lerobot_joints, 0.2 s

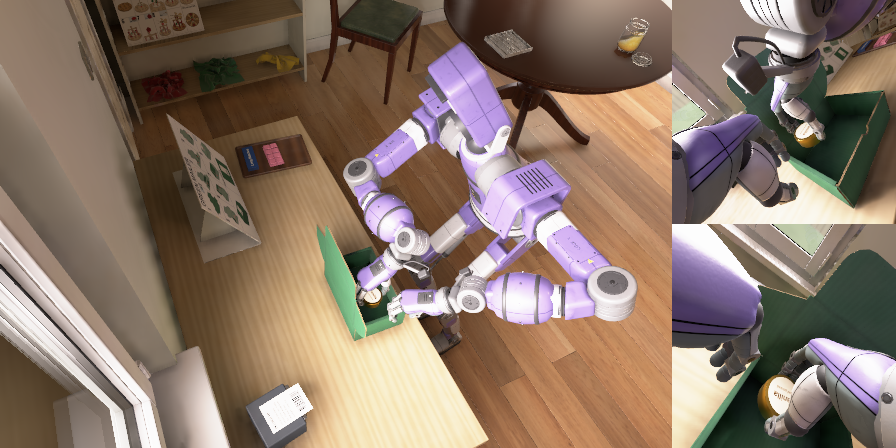R joints 98 -4 -80 95 31 -105 89, 476 150 121, 0 0 -100, 100 -6 0, 53, tips 15 11 125, 24 79 126, 6 79 125, -10 43 56. L joints 27 103 -15 134 66 -21 26, 429 245 153, 17 -11 -98, -81 54 -21, 31, tips 15 -24 124, 21 -70 125, 4 -70 125, -13 -71 122. Torso joints 389. Base. Camera 892 714 1377, -28 -53 -80, -90 43 3
{"right_j1.pos": 98.4, "right_j2.pos": -3.8, "right_j3.pos": -79.9, "right_j4.pos": 94.5, "right_j5.pos": 31.4, "right_j6.pos": -104.5, "right_j7.pos": 88.6, "right_grip.pos": 55, "right_thumb_x.pos": 15.1, "right_thumb_y.pos": 10.9, "right_thumb_z.pos": 124.6, "right_index_x.pos": 23.8, "right_index_y.pos": 79.0, "right_index_z.pos": 125.6, "right_middle_x.pos": 6.3, "right_middle_y.pos": 78.8, "right_middle_z.pos": 125.5, "right_ring_x.pos": -10.1, "right_ring_y.pos": 42.8, "right_ring_z.pos": 55.9, "left_j1.pos": 26.9, "left_j2.pos": 102.7, "left_j3.pos": -15.4, "left_j4.pos": 134.1, "left_j5.pos": 65.9, "left_j6.pos": -21.0, "left_j7.pos": 25.9, "left_grip.pos": 32, "left_thumb_x.pos": 14.7, "left_thumb_y.pos": -24.1, "left_thumb_z.pos": 124.1, "left_index_x.pos": 20.7, "left_index_y.pos": -70.0, "left_index_z.pos": 125.0, "left_middle_x.pos": 4.1, "left_middle_y.pos": -70.1, "left_middle_z.pos": 125.2, "left_ring_x.pos": -12.6, "left_ring_y.pos": -70.7, "left_ring_z.pos": 121.5, "t1.pos": 388.8, "forward.pos": 0.0, "left.pos": 0.0, "turn_left.pos": 0.0}

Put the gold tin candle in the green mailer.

{"right_j1.pos": 98.1, "right_j2.pos": -3.6, "right_j3.pos": -79.9, "right_j4.pos": 94.7, "right_j5.pos": 31.1, "right_j6.pos": -104.2, "right_j7.pos": 88.5, "right_grip.pos": 40, "right_thumb_x.pos": 15.3, "right_thumb_y.pos": 23.3, "right_thumb_z.pos": 123.7, "right_index_x.pos": 23.4, "right_index_y.pos": 74.3, "right_index_z.pos": 125.2, "right_middle_x.pos": 6.2, "right_middle_y.pos": 71.8, "right_middle_z.pos": 123.7, "right_ring_x.pos": -10.1, "right_ring_y.pos": 42.9, "right_ring_z.pos": 55.8, "left_j1.pos": 27.0, "left_j2.pos": 102.7, "left_j3.pos": -15.4, "left_j4.pos": 134.1, "left_j5.pos": 65.9, "left_j6.pos": -20.9, "left_j7.pos": 25.9, "left_grip.pos": 32, "left_thumb_x.pos": 15.2, "left_thumb_y.pos": -24.5, "left_thumb_z.pos": 123.8, "left_index_x.pos": 20.7, "left_index_y.pos": -69.9, "left_index_z.pos": 124.8, "left_middle_x.pos": 4.1, "left_middle_y.pos": -70.1, "left_middle_z.pos": 125.2, "left_ring_x.pos": -12.5, "left_ring_y.pos": -70.7, "left_ring_z.pos": 121.5, "t1.pos": 388.8, "forward.pos": 0.0, "left.pos": 0.0, "turn_left.pos": 0.0}
